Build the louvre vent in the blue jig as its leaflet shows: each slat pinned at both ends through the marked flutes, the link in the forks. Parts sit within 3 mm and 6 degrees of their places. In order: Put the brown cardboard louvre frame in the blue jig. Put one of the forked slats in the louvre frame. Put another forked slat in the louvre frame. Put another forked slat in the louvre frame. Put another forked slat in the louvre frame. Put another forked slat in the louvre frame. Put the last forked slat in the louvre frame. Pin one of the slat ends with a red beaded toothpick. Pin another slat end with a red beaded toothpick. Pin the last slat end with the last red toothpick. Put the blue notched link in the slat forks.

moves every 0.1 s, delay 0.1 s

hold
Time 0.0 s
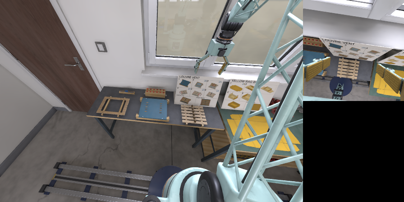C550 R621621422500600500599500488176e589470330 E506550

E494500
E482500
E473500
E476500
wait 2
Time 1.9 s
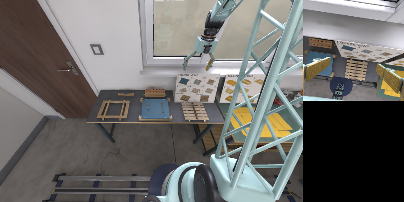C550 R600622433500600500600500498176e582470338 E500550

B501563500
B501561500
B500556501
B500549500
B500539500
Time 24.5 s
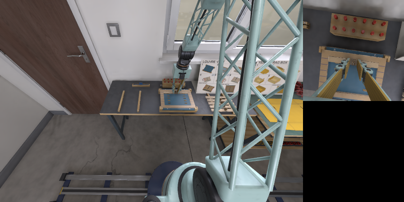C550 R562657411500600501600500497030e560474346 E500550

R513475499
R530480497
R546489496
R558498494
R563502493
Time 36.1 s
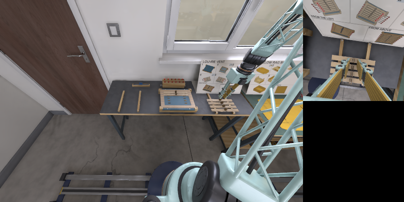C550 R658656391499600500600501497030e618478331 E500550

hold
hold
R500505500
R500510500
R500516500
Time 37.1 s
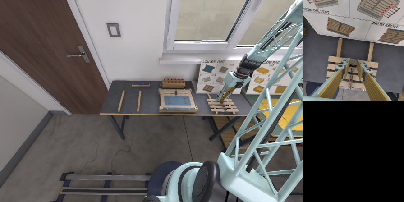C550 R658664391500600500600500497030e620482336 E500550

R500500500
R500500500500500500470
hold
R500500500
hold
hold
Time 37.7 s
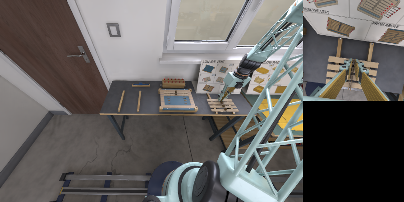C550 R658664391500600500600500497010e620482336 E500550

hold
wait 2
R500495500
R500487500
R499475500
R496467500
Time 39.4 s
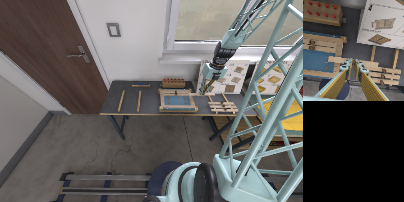C550 R609647395502600500600498497009e588466331 E500550

R434500503
R435500503
R440501503
R446501503
R456503502
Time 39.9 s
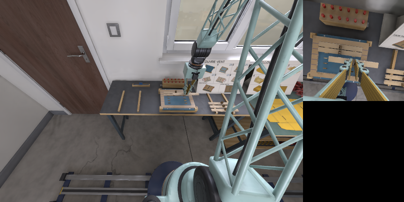C550 R577647397502600500600498497009e569464333 E500550

R465506502
R476512502
R484517501
R493516500
R497511500
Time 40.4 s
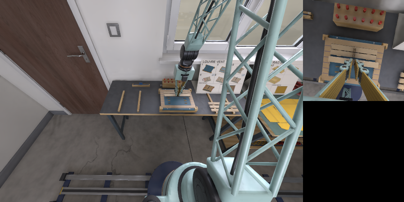C550 R562653398501600500600499497009e560466337 E500550

R500505500
hold
hold
hold
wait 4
R500501500
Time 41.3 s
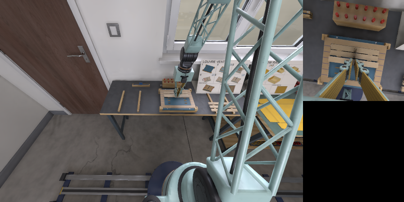C550 R562655398500600500600500497010e560468339 E500550

R499503500501500499500
R499505500
R500506500
R500506500
R500505500
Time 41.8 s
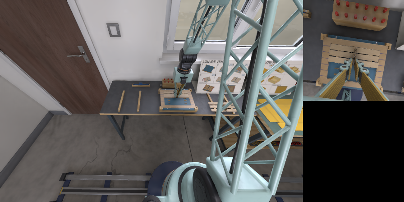C550 R562657398501600501600499497010e559469340 E500550

hold
hold
hold
R500501500500500499520
hold
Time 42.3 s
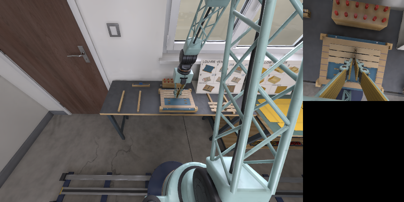C550 R562658398500600501600500497010e560469341 E500550

hold
hold
hold
hold
R500494500
R501487500
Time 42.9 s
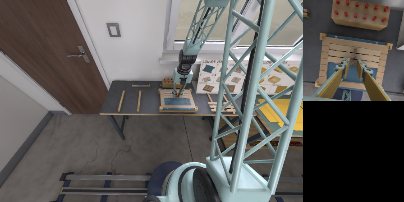C550 R562658398501600501600499497030e559470341 E500550

R506478499
R513475498
R530479496
R546489494
R559498492
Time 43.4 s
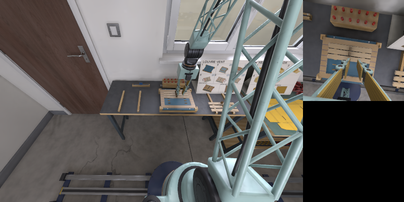C550 R571648396501600501600499497030e563464333 E500550

R564501491
R567503491499500500500
R567504491
R567504490
R567503490
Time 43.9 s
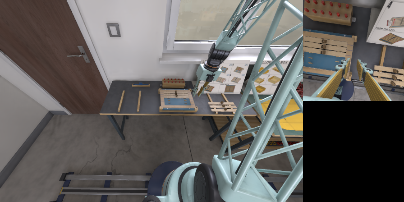C550 R604648391498600501600502497030e583464330 E500550

R567503491
R566504491
R565504490
R563503491
R556504492
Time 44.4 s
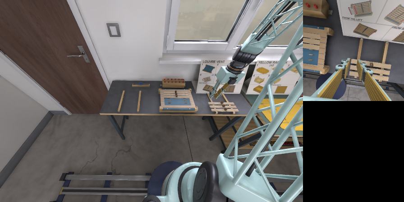C550 R637650386498600501600502497030e603468327 E500550

R547507493
R537509495
R527511496
R516512498
R506510499
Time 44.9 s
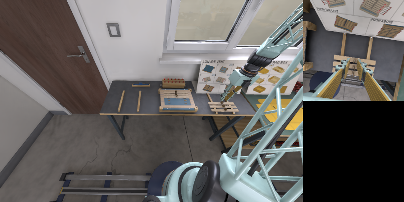C550 R657654382498600501600502497030e617473326 E500550

R501506500
hold
hold
hold
hold
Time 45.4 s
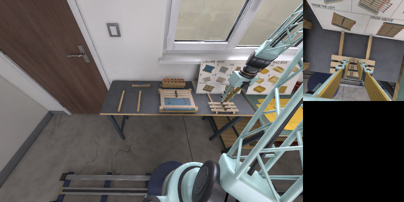C550 R658656382500600501600500497030e618475327 E500550

R500504500
R500510500
R500516500
R500518500
R500515500500500500500
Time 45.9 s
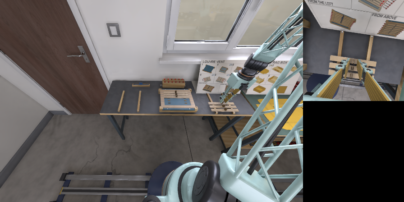C550 R658660382500600500600500497030e620477329 E500550

R500510500
hold
R500501500
hold
R500500500500500500470
hold
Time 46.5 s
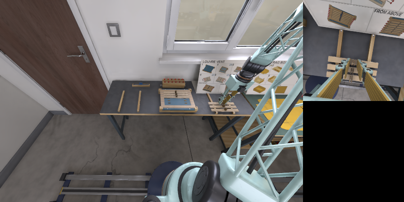C550 R658664382500600500600500497030e621479331 E500550

hold
hold
hold
hold
hold
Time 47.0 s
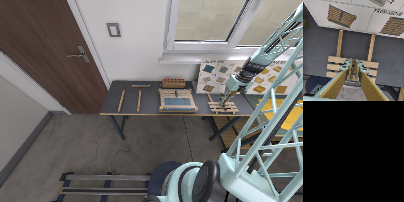C550 R658664382500600500600500497010e621479331 E500550

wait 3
R500494500
R500487500
R499475500
R496468500
R484467501
R470474502
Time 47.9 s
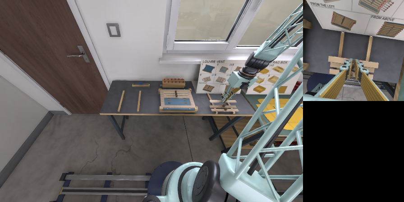C550 R658655382500600501600500497010e617474327 E500550

R453486504
R441494504
R435500505
R434499504
R433500504
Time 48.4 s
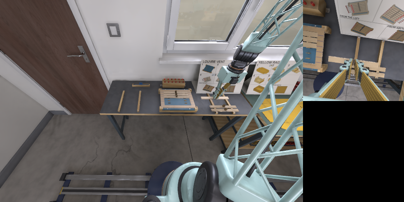C550 R633648385502600500600498497010e600466325 E500550

R433501504
R434500504
R434500504
R434500504
R435501504
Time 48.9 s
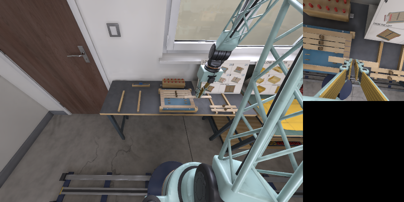C550 R599647388503600500600497497010e580462328 E500550

R440501504
R446501504
R456504503
R465507502
R475513502
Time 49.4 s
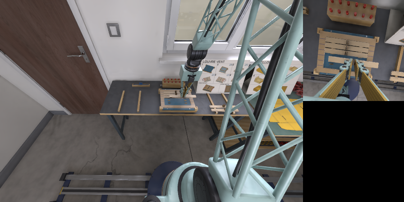C550 R570648390503600500600498497010e563462330 E500550

R483516501
R492516501
R498511500
R501505500
R501502500
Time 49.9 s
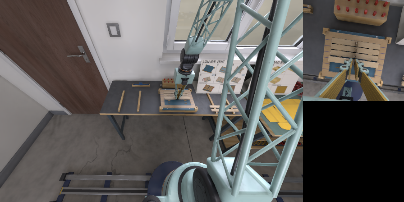C550 R562655391500600500600500497010e559466336 E500550

hold
hold
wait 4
R500501500
R499503500501500499500
R499505500
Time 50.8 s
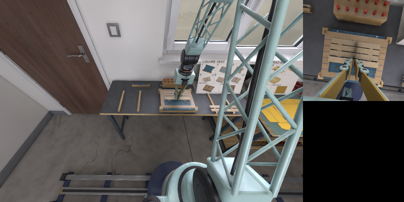C550 R562655391500600500600500497010e560466336 E500550

R499505500
R500505500
R500505500
hold
hold
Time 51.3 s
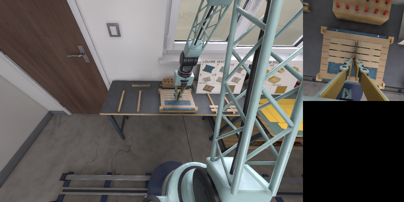C550 R562658391501600501600499497010e559467338 E500550

hold
R500500500500500500520
hold
hold
hold
hold
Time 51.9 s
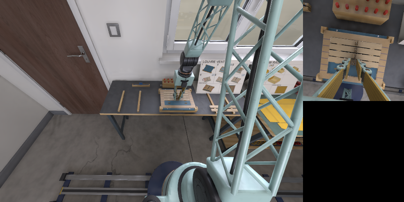C550 R562658391500600501600500497030e559467338 E500550

hold
R500495500
R501488500
R506478499
R514475498
R530480495
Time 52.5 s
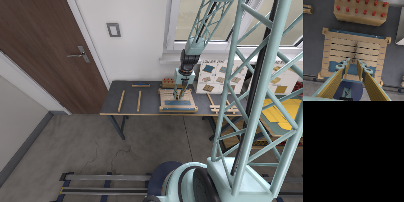C550 R563653391501600501600499497030e560465334 E500550

R546489493
R559498491
R564501490
R566503490
R566503489
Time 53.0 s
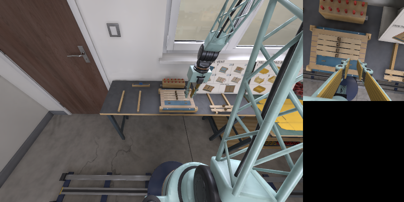C550 R586648386499600501600501498030e575461327 E500550

R567503489
R567504489
R567503489
R566504489
R564503489
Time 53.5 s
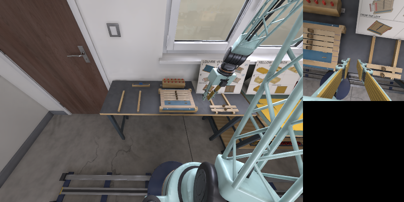C550 R620649380498600502600502497030e596464324 E500550

R562504491
R556504491498501498500
R548506493
R537509495499500497500
R526512496
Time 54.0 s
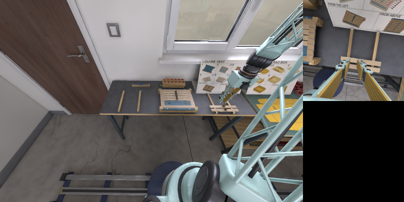C550 R650651375497600500600503497030e614469321 E500550

R515513498
R506510499
R501505499
hold
hold
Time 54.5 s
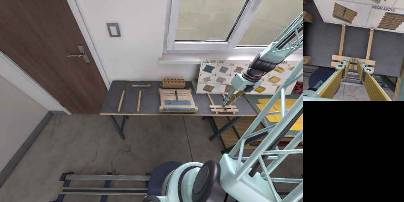C550 R658656374499600500600501497030e619472323 E500550

hold
hold
R500505501
R500510501
R500516500
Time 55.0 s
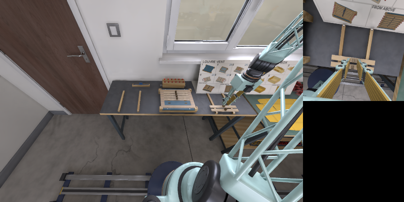C550 R658656374500600500600500497030e619472323 E500550

R500518500
R500515500
R500510500
R499504500
hold
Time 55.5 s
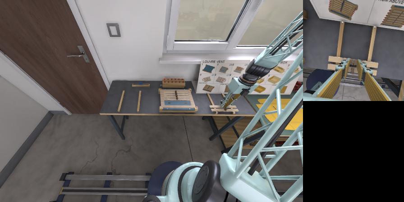C550 R658664374500600500600500497030e622477327 E500550

R500500500
R501499500500500500470
hold
hold
hold
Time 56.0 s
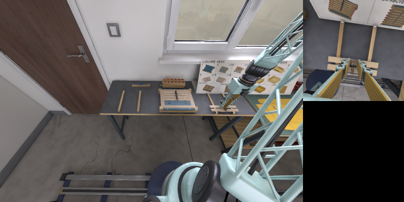C550 R658664374500600500600500497023e622477327 E500550

hold
hold
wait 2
R500494500
R500487500
R499475500
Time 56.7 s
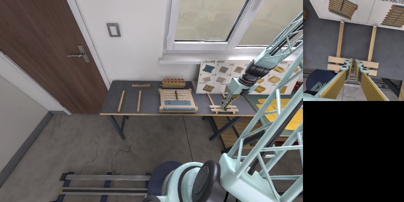C550 R658663374500600500600500497009e622476327 E500550

R496468500
R484467501
R469475502
R453486504
R441494505
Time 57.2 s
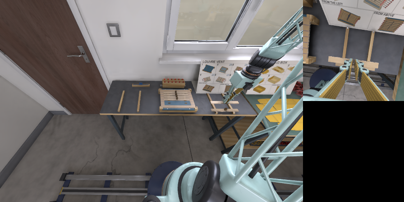C550 R651649374501600501600499497009e612467320 E500550

R435499506
R433500506
R433501505
R433501506
R433501506
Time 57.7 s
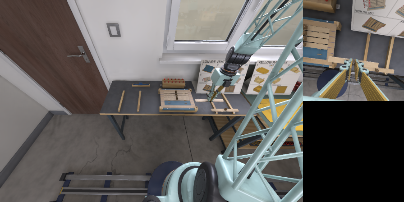C550 R619647378503600500600497497009e592462323 E500550

R433500505
R434500506
R435500505
R440501505
R446502504
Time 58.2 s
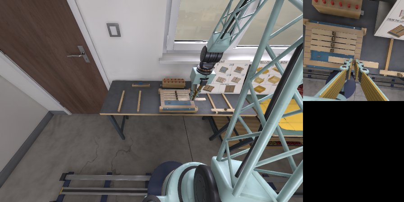C550 R585647382503600500600497497009e572460325 E500550

R456504504
R465507503
R475513502
R483517501
R493516501
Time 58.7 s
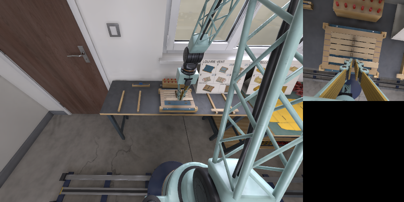C550 R563650384502600500600498497009e560461329 E500550

R498511501
R500506500
hold
hold
hold
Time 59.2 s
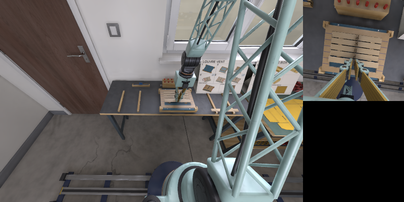C550 R561655384500600500600500497009e560464334 E500550

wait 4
R500501500
R500503501
R500504501499500500500
R500505500
R500506500
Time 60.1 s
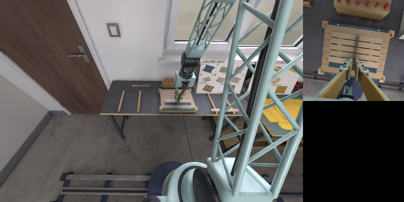C550 R561656384500600499600500497009e560465335 E500550

R500506500
hold
hold
hold
R500501500500500500520
hold
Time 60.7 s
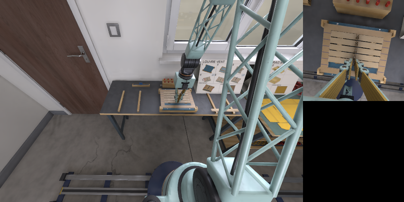C550 R561658384500600499600500497009e560466336 E500550

hold
hold
hold
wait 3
R500494500
R501487500
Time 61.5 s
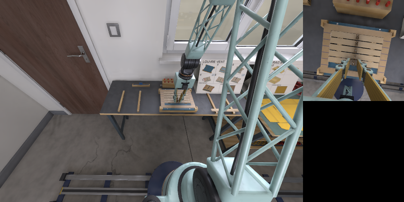C550 R561658384500600499600500497030e560466336 E500550

R506478499
R514475498
R530479495
R546489492
R559498490
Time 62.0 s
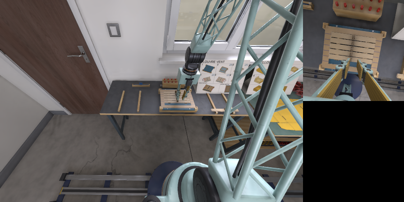C550 R568648383500600500600500497030e563460327 E500550

R564501488
R566503488
R567503488500500498500
R567503488
R566503488
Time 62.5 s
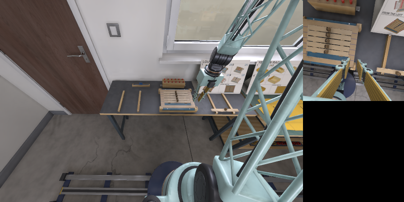C550 R600648377498600500600502497030e584460323 E500550

R566504488
R566504488
R566503488
R562503488
R556504490
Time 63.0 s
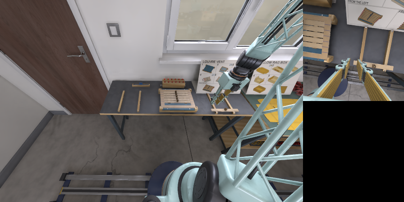C550 R633650370497600500600503497030e604463319 E500550

R548506491
R537509493
R527512495500500497500
R516512498
R506509499
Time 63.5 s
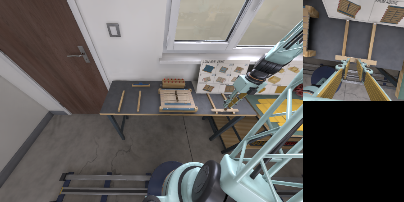C550 R656653365498600500600502497030e618468317 E500550

R501506500
hold
hold
hold
hold
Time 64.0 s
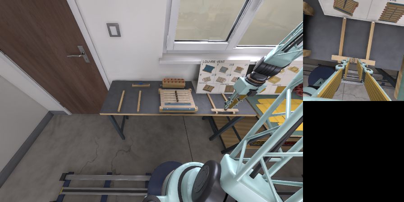C550 R658656365500600500600500497030e620470318 E500550

R500505500
R500510500
R500516500
R500518500
R500515500
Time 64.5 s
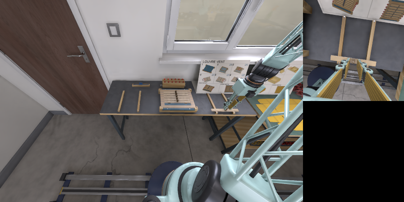C550 R658659365500600500600500497030e621472321 E500550

R500510500
hold
hold
R499500500
R500500500500500500470
